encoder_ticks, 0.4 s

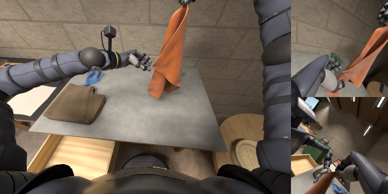R joints 103 28 -59 48 148 -102 -57, 532 -125 1310, -19 54 -82, -28 77 58, 0, tips 15 43 124, 20 52 126, 4 48 126, -12 47 122, -28 50 110. L joints 88 49 -82 121 61 -35 105, 503 -13 1104, -8 -86 -50, -100 9 0, 32, tips 15 -24 124, 21 -70 125, 4 -70 125, -13 -70 122, -28 -73 110. Torso joints 662. Base. Head 0 53. Camera 125 0 1365, 61 0 -80, 0 -100 0
3215,2366,1379,2592,3736,889,1397,0,15,43,124,20,52,126,4,48,126,-12,47,122,-28,50,110,3045,2602,1114,3428,2742,1653,3238,32,15,-24,124,21,-70,125,4,-70,125,-13,-70,122,-28,-73,110,662,0,0,2048,2048,2647

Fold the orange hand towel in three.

3216,2365,1380,2591,3736,888,1398,0,20,74,107,19,32,116,5,37,120,-12,47,122,-28,49,110,3033,2582,1126,3446,2697,1628,3284,32,15,-23,124,21,-71,125,4,-70,125,-13,-70,122,-28,-73,109,662,0,0,2048,2047,2647
